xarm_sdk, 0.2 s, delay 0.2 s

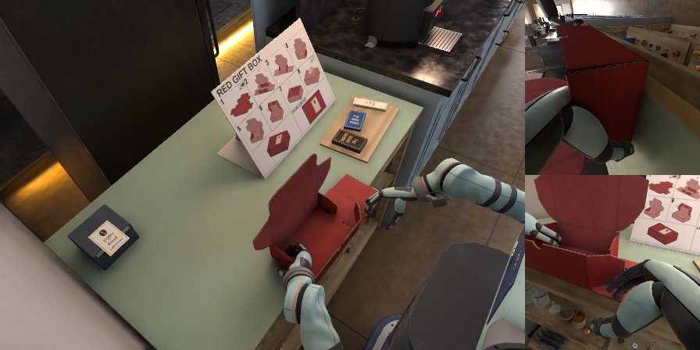R 342 -131 33, 6 64 -77, 100 -1 7, 40, tips 12 13 105, 18 66 105, 3 65 105. L 476 98 26, 73 -1 -69, 1 100 0, 37, tips 12 -15 104, 18 -66 105, 3 -64 105. Base. Camera 237 406 853, 42 -47 -78, -80 -60 -7
right.set_servo_cartesian([341.8, -131.4, 32.7, 174.8, -39.7, 92.8])
right.set_gripper_position(421)
right.move_thumb(12.5, 13.0, 104.6)
right.move_index(17.9, 65.7, 105.4)
right.move_middle(3.2, 65.2, 105.0)
left.set_servo_cartesian([476.2, 97.6, 25.8, -179.8, 46.5, 179.8])
left.set_gripper_position(390)
left.move_thumb(12.2, -15.3, 104.3)
left.move_index(17.8, -66.0, 105.2)
left.move_middle(3.4, -63.8, 105.1)
base.move(0.0, 0.0, 0.0)

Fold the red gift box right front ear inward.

right.set_servo_cartesian([341.6, -126.2, 32.5, 174.9, -39.7, 92.6])
right.set_gripper_position(418)
right.move_thumb(12.7, 13.6, 104.6)
right.move_index(17.4, 65.4, 105.4)
right.move_middle(3.2, 65.9, 104.7)
left.set_servo_cartesian([476.8, 97.8, 24.3, -179.8, 47.1, 179.8])
left.set_gripper_position(425)
left.move_thumb(12.1, -13.5, 104.3)
left.move_index(17.8, -65.0, 105.2)
left.move_middle(3.4, -65.0, 105.0)
